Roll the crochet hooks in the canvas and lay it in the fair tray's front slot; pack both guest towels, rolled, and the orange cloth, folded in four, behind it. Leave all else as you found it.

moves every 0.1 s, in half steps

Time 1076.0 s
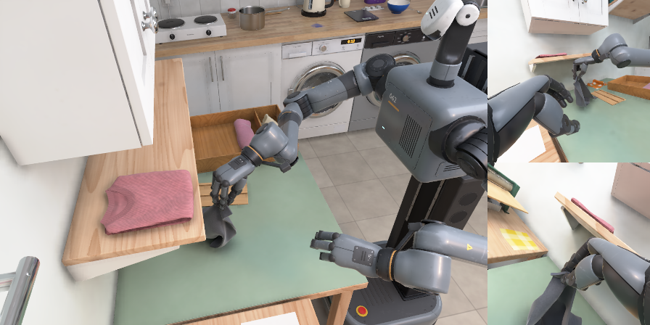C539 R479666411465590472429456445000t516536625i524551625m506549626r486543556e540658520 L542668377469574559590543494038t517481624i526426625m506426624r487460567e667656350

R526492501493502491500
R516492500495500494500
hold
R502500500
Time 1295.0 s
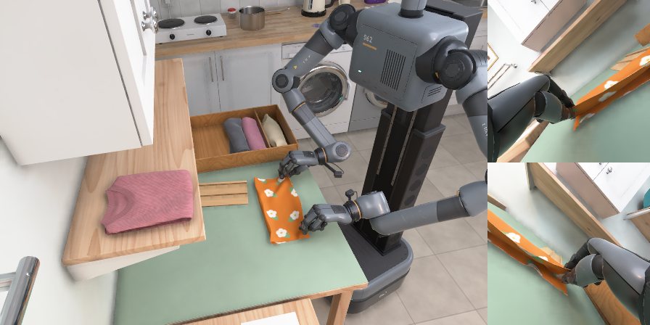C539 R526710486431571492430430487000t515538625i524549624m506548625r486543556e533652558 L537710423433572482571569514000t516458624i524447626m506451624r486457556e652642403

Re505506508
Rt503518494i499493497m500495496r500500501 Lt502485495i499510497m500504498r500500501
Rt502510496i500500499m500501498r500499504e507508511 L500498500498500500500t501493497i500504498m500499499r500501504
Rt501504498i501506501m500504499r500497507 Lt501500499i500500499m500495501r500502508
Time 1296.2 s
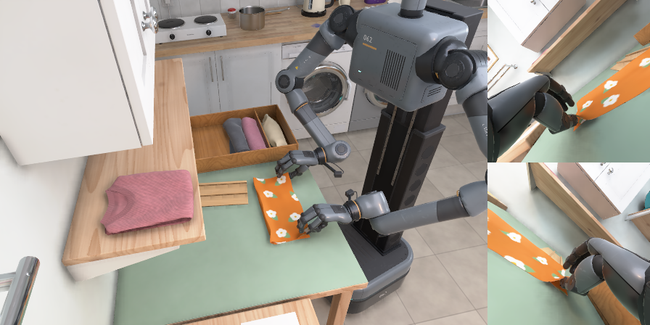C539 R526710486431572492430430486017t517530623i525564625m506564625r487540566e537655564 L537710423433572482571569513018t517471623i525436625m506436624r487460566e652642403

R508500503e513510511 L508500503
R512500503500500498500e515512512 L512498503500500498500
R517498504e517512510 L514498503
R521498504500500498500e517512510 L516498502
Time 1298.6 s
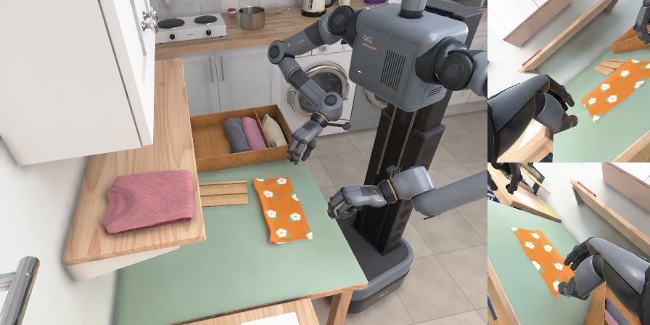C539 R540691488474594480427467440036t516520623i526573625m506573625r487540566e530638591 L559687418457590498590543501018t517471623i525436625m506436624r487460566e666600394

R500486500501494494500 L505482493502502498500
R500490498502496498500 L504490496500502498500
L502496498
R500500500
hold
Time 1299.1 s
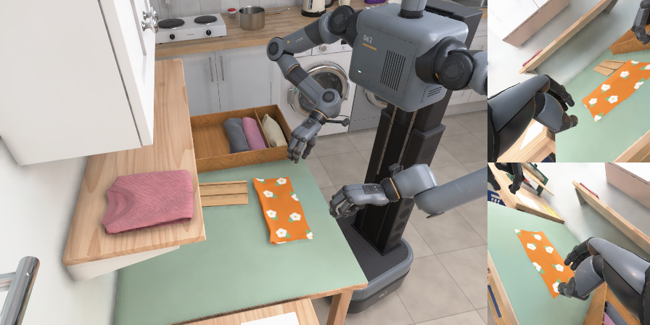C539 R540690488476595480428469438037t516520623i526574625m506574625r487540566e529635592 L560685417458591499591542501018t517471623i525436625m506436624r487460566e666597394

hold
hold
hold
R500502500
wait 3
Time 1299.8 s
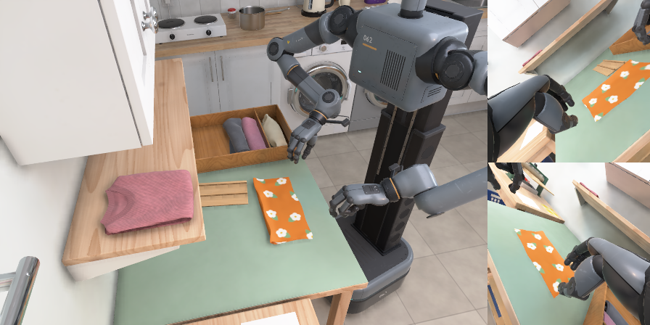C539 R540690488476595480428469438037t516520623i526574625m506574625r487540566e529635592 L560685417458591499591542501018t517471623i525436625m506436624r487460566e666597394

R495500494500498498500
R493500489502494498500
R488500483504490500500
R486500477504488500500
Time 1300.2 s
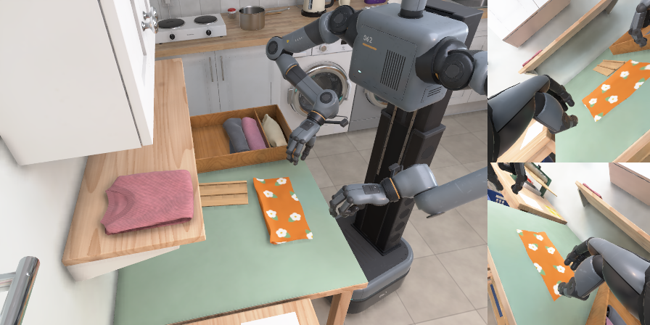C539 R538690485478596480431470434037t516520623i526574625m506574625r487540566e528634591 L560685417458591499591542501018t517471623i525436625m506436624r487460566e666597394

R483498472504484498500
R480500466504480496500e476474482
R476502462506476497500e473470477
R476502458508474497500
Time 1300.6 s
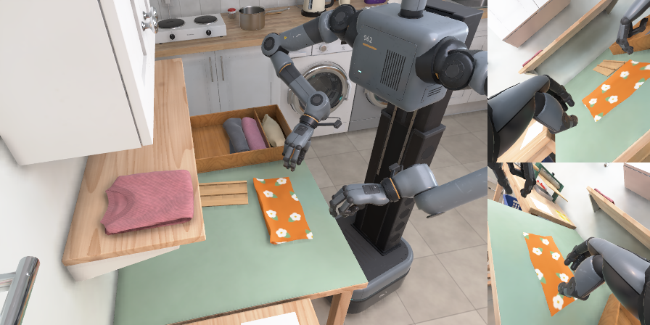C539 R534691478483597481441474423037t516520623i526574625m506574625r487540566e523629587 L560685417458591499591542501018t517471623i525436625m506436624r487460566e666597394

R476504458508474495500
R476504460508474495500
R478504462506474495500
R480504464506472497500
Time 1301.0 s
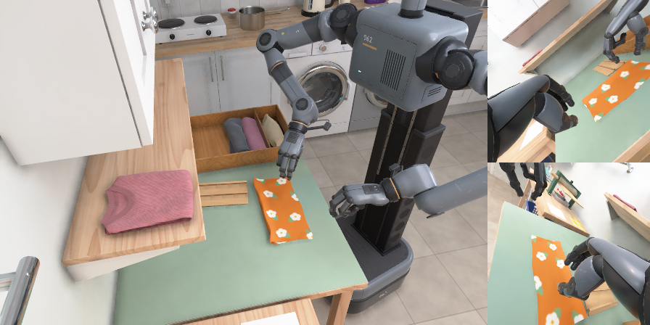C539 R529692469489598484457481412037t516520623i526574625m506574625r487540566e518624581 L560685417458591499591542501018t517471623i525436625m506436624r487460566e666597394

R479506468508472497500
R481506470508474495500
R483508472508474495500e478462460
R485508473508474497500
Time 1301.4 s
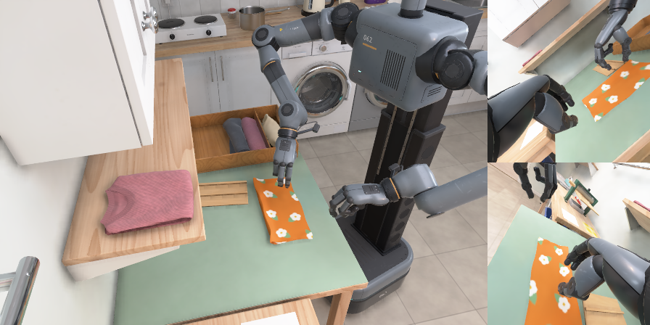C539 R525694463495599488476487404037t516520623i526574625m506574625r487540566e513617573 L560685417458591499591542501018t517471623i525436625m506436624r487460566e666597394

R485508475508474497500
R488510477506474495500
R488510481506476495500
R490512483506480497500
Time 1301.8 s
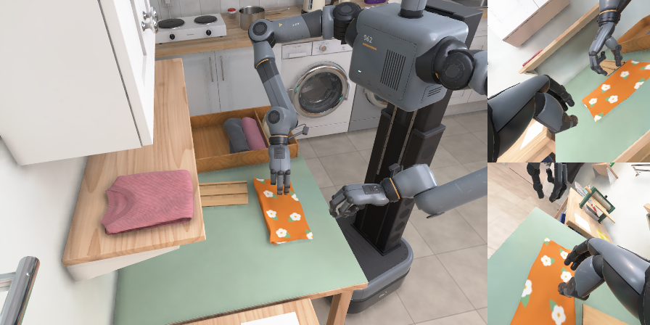C539 R523696458500600493495493400037t516520623i526574625m506574625r487540566e510608564 L560685417458591499591542501018t517471623i525436625m506436624r487460566e666597394

R490518485506484499500
R491524487504488502500
R493530489504488502500
R495534490504488500500
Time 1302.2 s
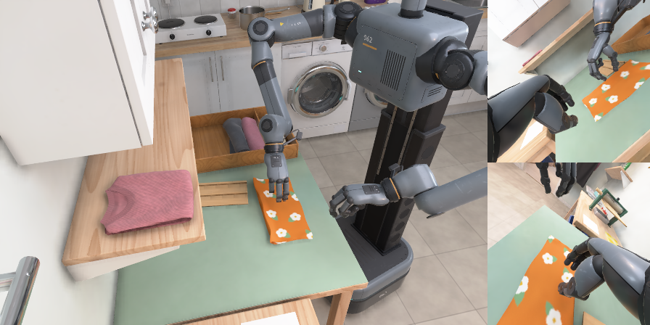C539 R521701455500600496506496400037t516520623i526574625m506574625r487540566e509605555 L560685417458591499591542501018t517471623i525436625m506436624r487460566e666597394

R495532490504490500500
R495530492504492502500
R498526496504494502500
R500522498502494500500
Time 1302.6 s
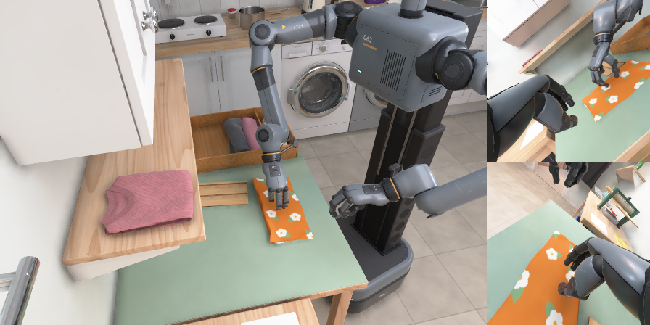C539 R520708453500600500513500401037t516520623i526574625m506574625r487540566e510605547 L560685417458591499591542501018t517471623i525436625m506436624r487460566e666597394

R500516498
R498512500502498500500
hold
hold
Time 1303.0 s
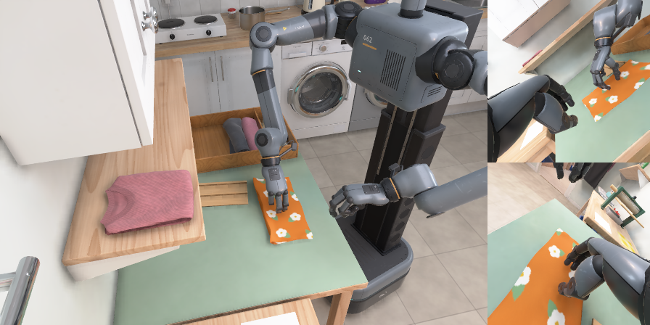C539 R520711453501600501515501401037t516520623i526574625m506574625r487540566e510605544 L560685417458591499591542501018t517471623i525436625m506436624r487460566e666597394

hold
R500504502498500500500
R502512504494498501500
R501518506494498501500
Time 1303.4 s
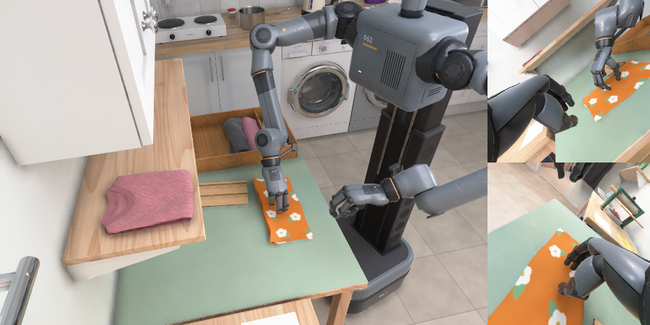C539 R520712453500600499515499401037t516520623i526574625m506574625r487540566e510608546 L560685417458591499591542501018t517471623i525436625m506436624r487460566e666597394

R500518504
R500514500
R502510500
hold
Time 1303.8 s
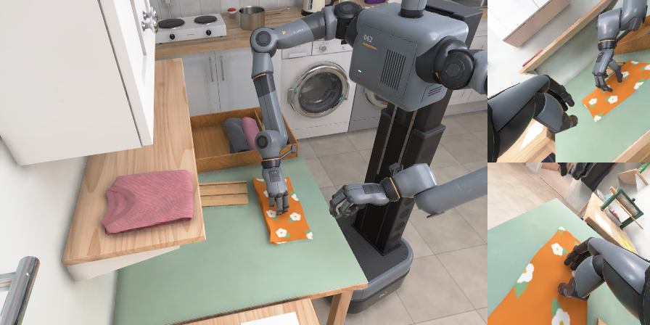C539 R520714454500600498516498401038t516519623i526574625m506574625r487540566e510611547 L560685418458591499591542501018t517471623i525436625m506436624r487460566e666597394

R500508500
Rt502501501
R500506502
R500506502
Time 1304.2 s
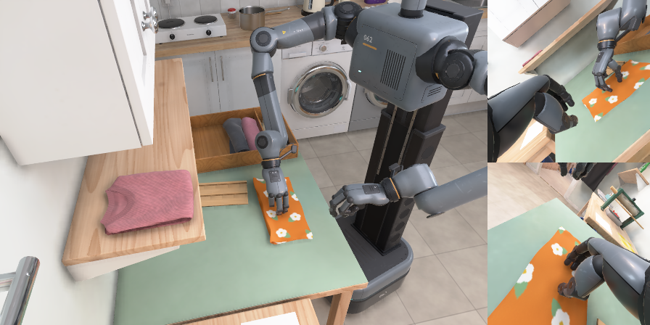C539 R520714454500600498516498401038t516519624i526574625m506574625r487540566e510610547 L560685418458591499591542501018t517471623i525436625m506436624r487460566e666597394

Rt502501500
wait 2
R502506500500500500500
R502506500502502500500t501502500
R502506500504502500500
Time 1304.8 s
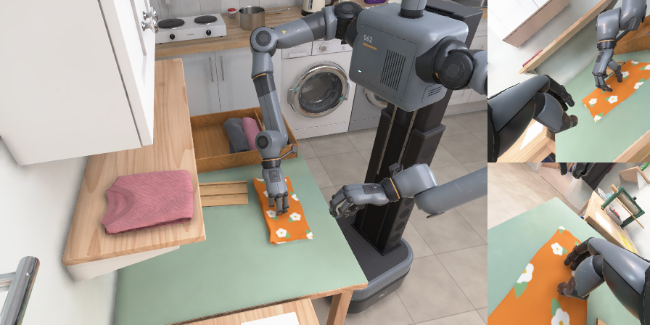C539 R520714454500600499515499401038t517519624i526574625m506574625r487540566e510610546 L560685418458591499591542501018t517471623i525436625m506436624r487460566e666597394

R502506500502500500500
hold
Rm500501500
Ri500501500
R500506502
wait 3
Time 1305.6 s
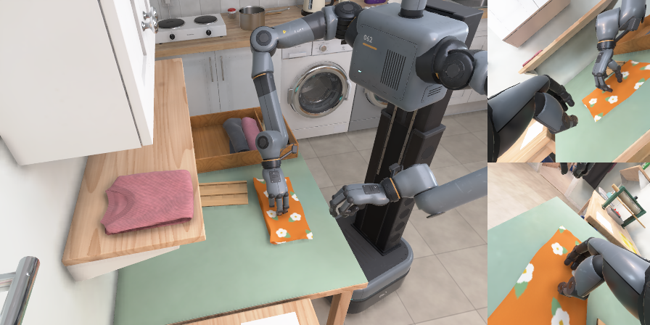C539 R520714453500600500515500401038t517520624i526574625m506574625r487540566e510609546 L560685417458591499591542501018t517471623i525436625m506436624r487460566e666597394

R500506500502500500500
Rt501503500i500499500m500499500
Rt501508499i500496500m500496499r500500498
R500506502t501513498i500494499m500494499r500500497
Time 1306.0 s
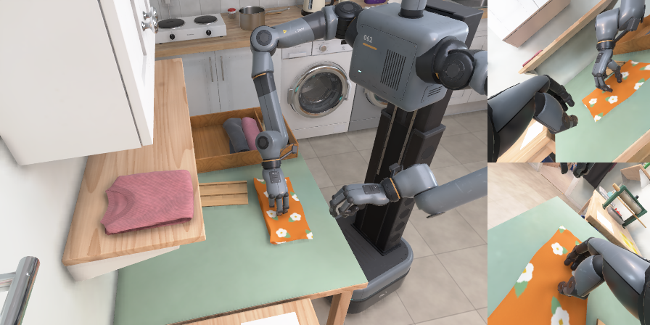C539 R520714453500600501516501401034t517522624i526573625m506573624r487540566e510609545 L560685417458591499591542501018t517471623i525436625m506436624r487460566e666597394

hold
Rt500510498i499493499m500495499r500500497
R498506502t500504499i500496499r500500497
Rt499500500i500497500m500498500r500500497
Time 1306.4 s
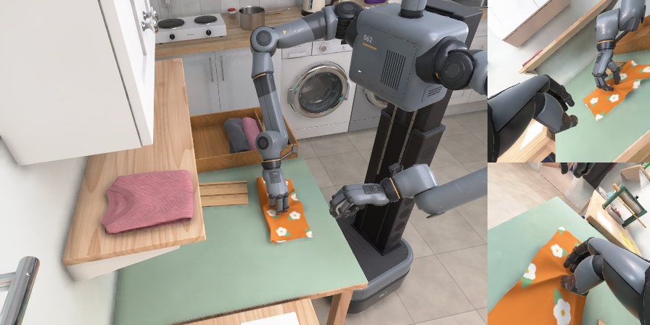C539 R520714453500600500516500401015t518534621i525567623m506566623r487540562e510609545 L560685417458591499591542501018t517471623i525436625m506436624r487460566e666597394

R500506504t499497501m500500501r500500497
R500508504t499496501i500500501r500501498
hold
R498508504t500497501r500501501
Rt500496501i500502501m500502501r500500504
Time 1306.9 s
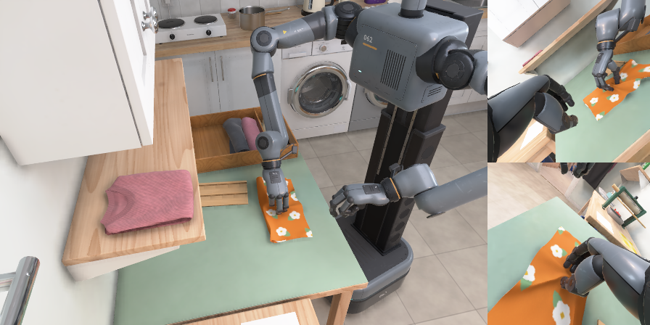C539 R520714453500600500516500401018t517531622i525566624m506566624r487541559e510609545 L560685417458591499591542501018t517471623i525436625m506436624r487460566e666597394

Rt500496501i500501501m500501501r500499506
Rt500496501r500499505
R498508504t500500501m500499500r500499504
Rt500506499i500497499m500497499r500500501
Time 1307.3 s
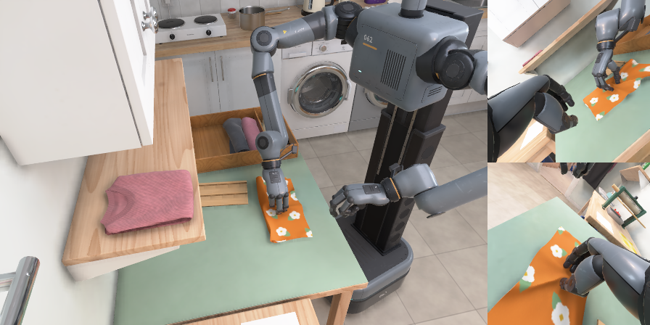C539 R520714453500600500516500401020t517529623i525566625m506566624r487540566e510609545 L560685417458591499591542501018t517471623i525436625m506436624r487460566e666597394

Rt501512497i500494498m500494498r500500497
R500506502t501509498i500495499r500500497
Rt501511497i500494499m500495499r500500497
R500506502i500495499m500496499r500500497
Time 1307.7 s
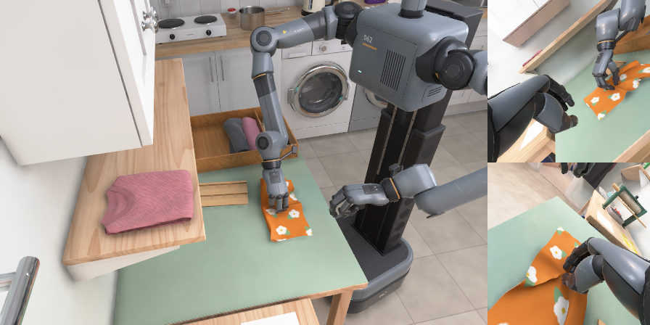C539 R520714453500600500516500401004t518540621i525561623m506560622r487540563e510609545 L560685417458591499591542501018t517471623i525436625m506436624r487460566e666597394

Rt500504499i500497500
R498506504t500499500i500499500m500500501r500500497
Rt500497501r500500497
R498508504t500496502i500500501m500501501r500501498
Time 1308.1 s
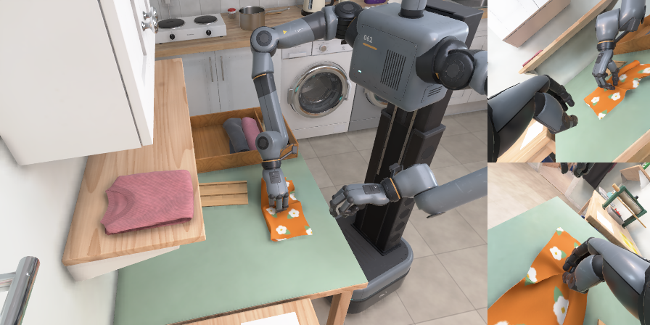C539 R520714453500600500516500401001t518541621i525559623m506558623r487540559e511609545 L560685417458591499591542501018t517471623i525436625m506436624r487460566e666597394

Rt499496502m500502501
Rt499495502i500502501r500500503
Ri500503501m500502501r500499508
Rt500501500i500501500m500499500r500499507
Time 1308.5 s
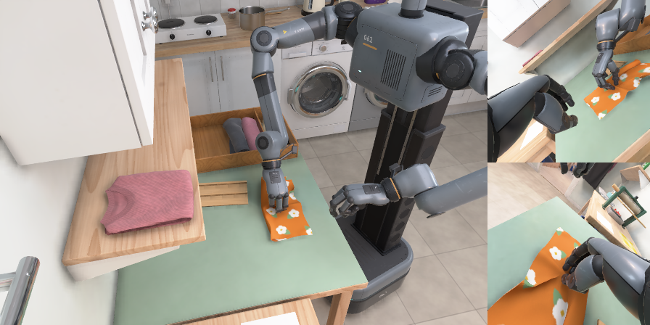C539 R520714453500600500516500401005t517538622i525559624m506560624r487540564e510609545 L560685417458591499591542501018t517471623i525436625m506436624r487460566e666597394

Rt500506498i500498499m500497499r500501501
R498508502r500500497
Rt501510497i500495499m500495498r500500497
Rt502511496i500495499m500495498r500500497
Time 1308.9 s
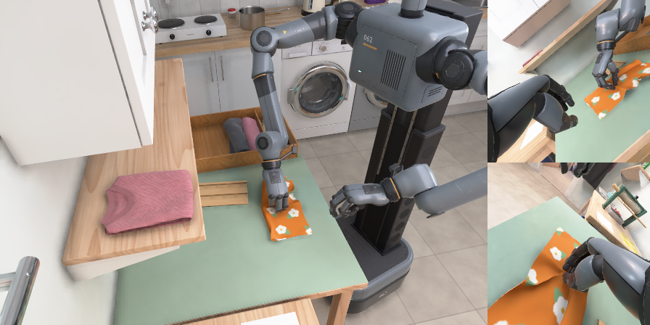C539 R520714453500600500516500401000t517542621i525558623m506556622r487540562e511609545 L560685417458591499591542501018t517471623i525436625m506436624r487460566e666597394

Ri500495499r500500497
Rt501510496i500494498
Rr500501497
Rm500496498
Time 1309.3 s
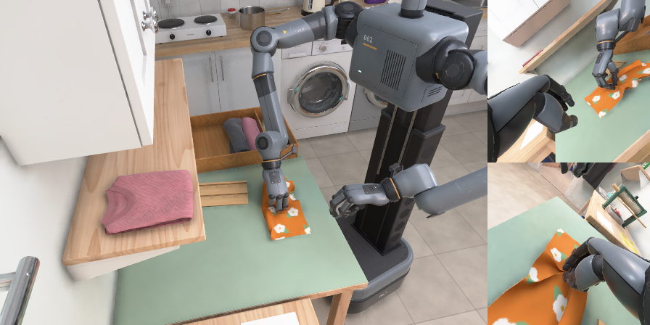C539 R520714453500600500516500401000t517542621i525558623m506555622r487541558e511609545 L560685417458591499591542501018t517471623i525436625m506436624r487460566e666597394

Rm500496499r500501498
Rr500501499
Rr500501499
Rt501510496r500501499
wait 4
R500500502
hold
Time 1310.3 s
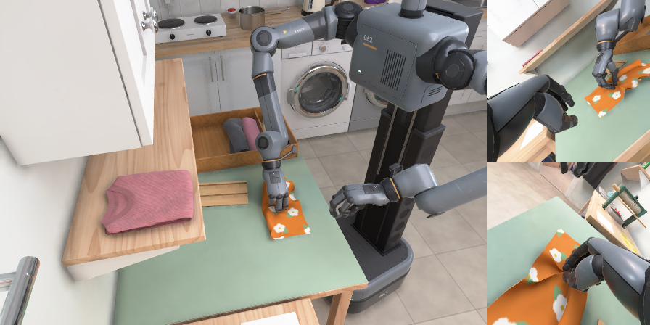C539 R520714453500600500516500401000t517543621i525558623m506555623r486543556e510609545 L560685417458591499591542501018t517471623i525436625m506436624r487460566e666597394

R498494502
R498486502
R500480502
R502478500
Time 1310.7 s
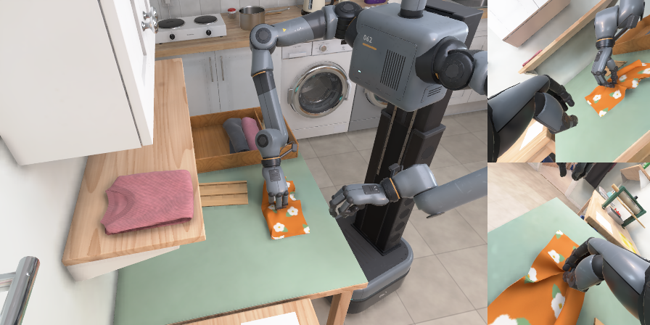C539 R520712454500600501515501401000t517543621i525558623m506555623r486543556e510606545 L560685417458591499591542501018t517471623i525436625m506436624r487460566e666597394

R500476500
R500476500
R500478500
R500482500
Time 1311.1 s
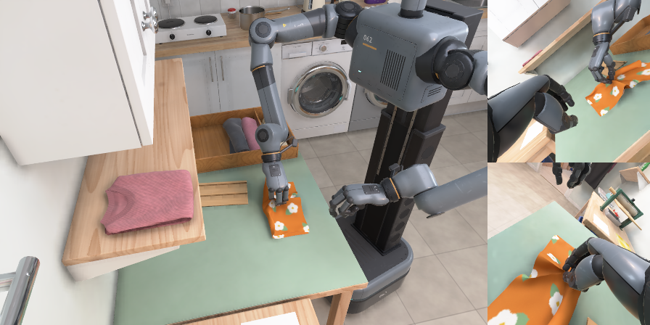C539 R520707454500600501515501401000t517543621i525558623m506555623r486543556e509602546 L560685417458591499591542501018t517471623i525436625m506436624r487460566e666597394

R500486500
R500492500
R500496500
hold
